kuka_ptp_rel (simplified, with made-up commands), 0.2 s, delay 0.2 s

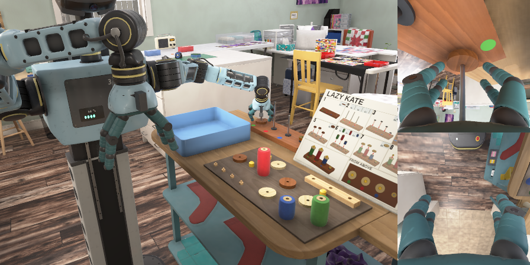R joints 120 13 -102 68 119 -97 -36, 508 -43 1154, 0 0 -100, 0 100 0, 112, tips 19 -66 131, 19 66 131, -19 66 131, -19 -66 131. L joints 100 134 -113 71 54 -68 -2, -70 804 879, -40 37 -84, -68 -73 0, 66, tips 18 41 131, 19 -41 131, -19 -40 131, -19 40 131. Torso joints 705. Base. Camera 1049 -229 1408, -80 48 -37, 53 85 -5

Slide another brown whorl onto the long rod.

R: PTP_REL {A1 0.45, A2 -0.51, A3 0.28, A4 -1.16, A5 0.29, A6 -0.87, A7 -0.39}
L: PTP_REL {A1 -4.82, A2 1.74, A3 8.87, A4 5.42, A5 2.41, A6 -6.75, A7 -0.83}
L: GRIP(65.9)
SET_torso({t1 -6.7})
